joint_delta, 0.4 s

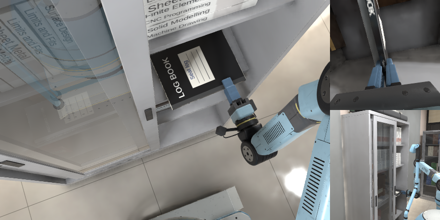R joints -56 65 9 129 -32 -97 76, 318 594 6, -5 100 0, 0 0 100, 12. Camera 19 343 1057, 8 22 -97, 94 -35 0

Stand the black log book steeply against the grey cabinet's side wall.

R537486539511490526596488
